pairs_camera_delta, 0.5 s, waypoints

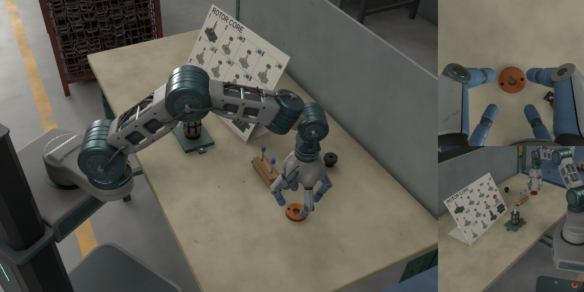R 212 139 1271, 0 74 67, -15 -66 73, 71, tips 0 -45 157, 45 0 157, 0 45 157, -45 0 158. Base. Camera 1024, 0 -74 -67

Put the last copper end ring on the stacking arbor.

position x=-1 y=+35 z=+35 rotation rx=+0.2 ry=+0.3 rz=+0.4 grip=+1 thumb thumb_x=+0 thumb_y=-1 thumb_z=+0 index index_x=-1 index_y=+0 index_z=+0 middle middle_x=+0 middle_y=+1 middle_z=+0 ring ring_x=+0 ring_y=+0 ring_z=+0
